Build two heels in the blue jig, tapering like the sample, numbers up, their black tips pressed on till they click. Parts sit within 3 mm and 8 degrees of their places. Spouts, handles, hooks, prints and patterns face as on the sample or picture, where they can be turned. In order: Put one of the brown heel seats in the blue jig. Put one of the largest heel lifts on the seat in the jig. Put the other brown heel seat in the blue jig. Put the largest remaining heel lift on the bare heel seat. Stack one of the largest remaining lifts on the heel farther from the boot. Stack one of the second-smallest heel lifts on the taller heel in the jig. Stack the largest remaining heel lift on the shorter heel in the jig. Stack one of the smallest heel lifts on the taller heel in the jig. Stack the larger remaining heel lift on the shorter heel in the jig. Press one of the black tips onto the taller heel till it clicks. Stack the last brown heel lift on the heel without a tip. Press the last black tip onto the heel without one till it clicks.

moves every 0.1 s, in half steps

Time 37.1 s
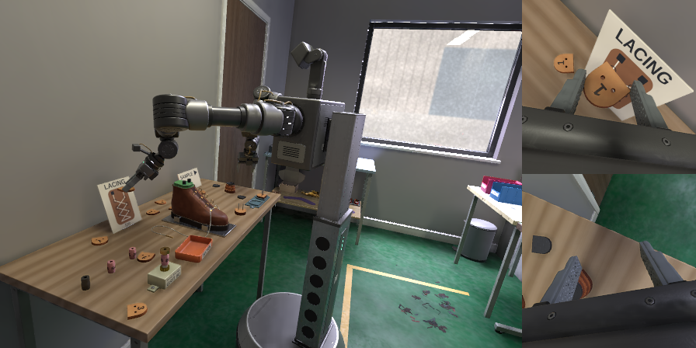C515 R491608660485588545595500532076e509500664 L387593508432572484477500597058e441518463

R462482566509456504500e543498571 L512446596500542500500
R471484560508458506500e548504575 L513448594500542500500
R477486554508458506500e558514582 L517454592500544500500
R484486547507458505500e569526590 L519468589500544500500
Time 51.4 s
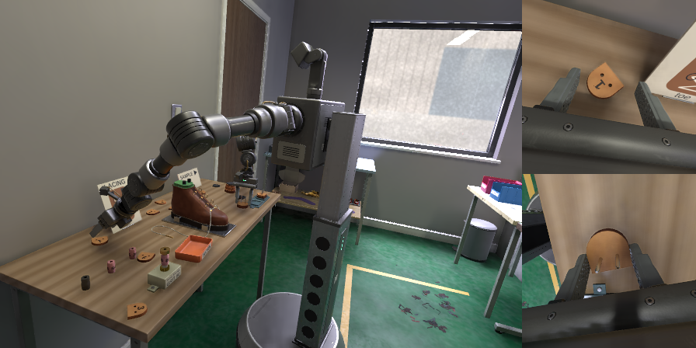C515 R497626571497598483402500518052e501538641 L379625476434572522531500595071e462529438

R511496520500540500500
R511496520500540500500
R511498520500540500500
R511498520500540500500
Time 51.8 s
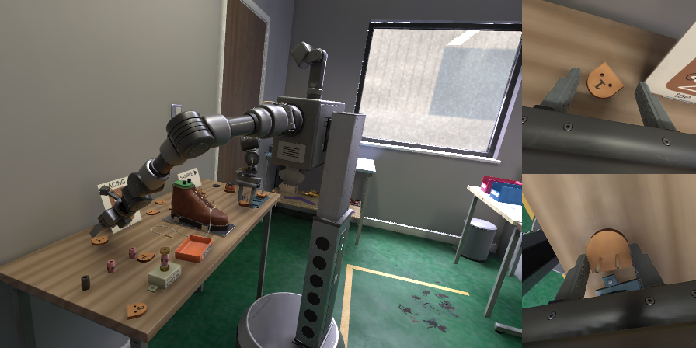C515 R499625575491598485412500547052e502539644 L379625476434572522531500595071e462529438

R511498520500542500500
R512498521500542500500
R512498521500540500500e496482502
R511498522501540498500e492470497
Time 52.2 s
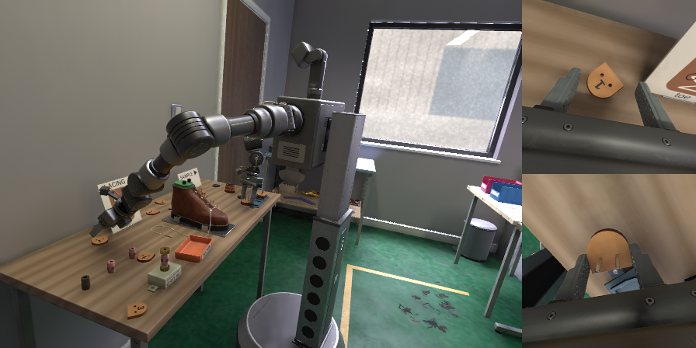C515 R501625579488598487428500570052e502539645 L379625476434572522531500595071e462529438

R510498521500540500500e495478497
R511500520500542500500e498494499
R512500521500542500500
R512500521500540500500e495486497
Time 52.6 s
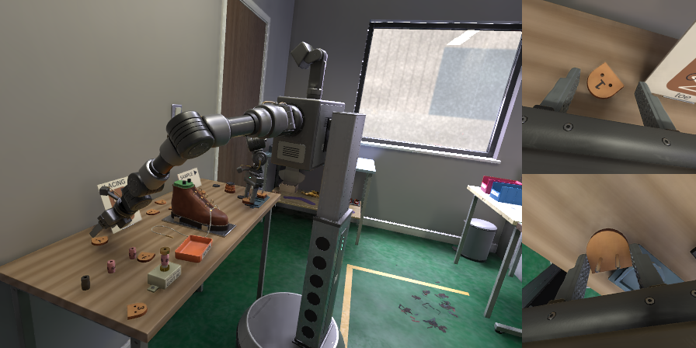C515 R503625583485598491451500587052e501536645 L379625476434572522531500595071e462529438

R514500522500540500500e492474490
R512500521500540500500e494476488
R512500521500542500500
R511502522501542498500
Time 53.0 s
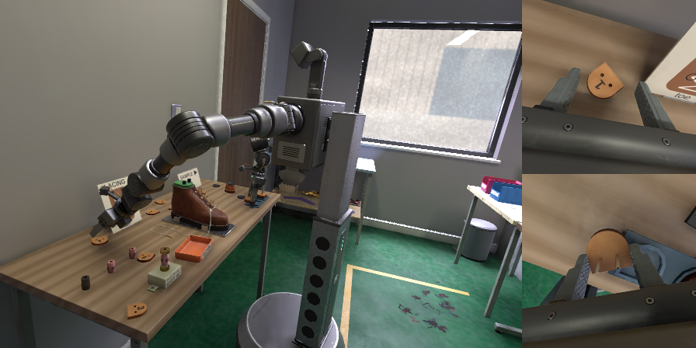C515 R506625588483598496477500597052e500533644 L379624476434572522531500595071e462528438

R512502521501540498500
R512502521500540500500e495488489
R514502522500540500500e494474481
R514502522500542500500e493476485
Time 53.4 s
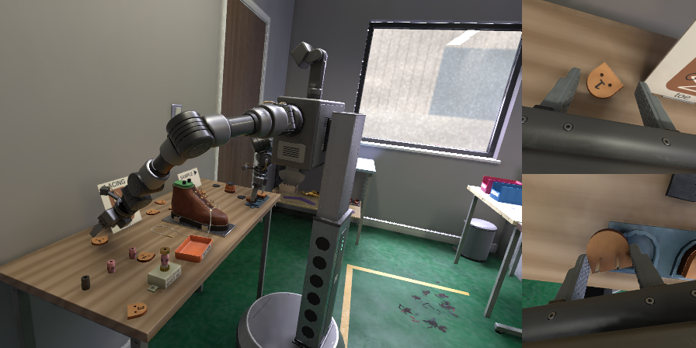C515 R508626592483598501504500600052e500531642 L379625476434572522531500595071e462529438

R512500521500540500500
R511502520500536500500
R509502516500528500500
R508502510500520500500
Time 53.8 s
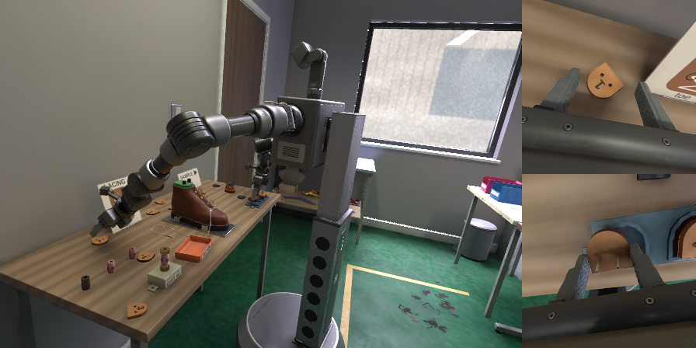C515 R510626595483599505528500596052e499530641 L379624476434572522531500595071e462529438

R504500505500510500500
hold
hold
hold
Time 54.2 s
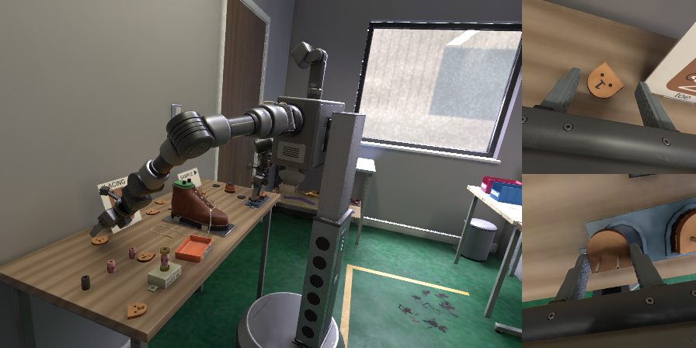C515 R510626596484599505533500594052e499530641 L379625476434572522531500595071e462529438

R510504514 L492514504
R516508526 L484530506
R515514525 L482538509
R505518513500502500508 L485536507
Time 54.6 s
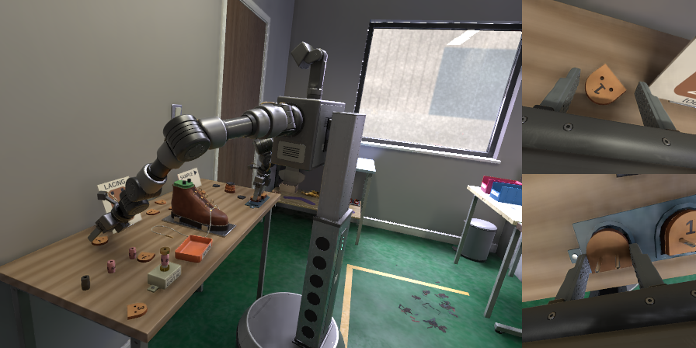C515 R513627600484598505533500595052e500531644 L376629477434572522531500595071e459531442

R502518504 L492530504
R503516499 L498522499500498500484
R501514498 L498512499
R500512500 L500504500
